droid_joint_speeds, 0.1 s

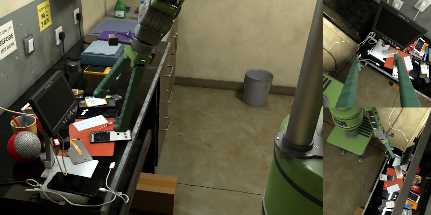R joints -64 40 108 51 18 67, 282 612 248, -6 41 -91, 77 60 21, 140. Torso joints 114. Camera -645 333 806, 86 11 -49, 15 -99 3

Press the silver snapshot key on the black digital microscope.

[-0.08, 0.19, -0.13, 0.68, 0.06, 0.32, 0.00, 0.000]
